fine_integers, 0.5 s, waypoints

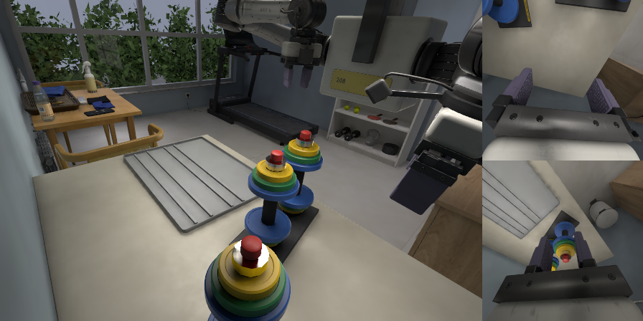R 388 -42 350, 0 0 -100, -86 52 0, 39. L 606 348 308, 2 -17 -98, -99 -14 0, 94. Base. Camera 977 396 479, -59 -65 -48, -76 65 6
38797,-4235,34973,-15456,27325,46,3886,60649,34781,30830,22819,-19754,1944,9400,0,0,0

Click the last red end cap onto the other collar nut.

38611,-4360,34973,-15456,27325,46,3886,60659,34798,30834,22823,-19758,1937,9400,15,-3,-2
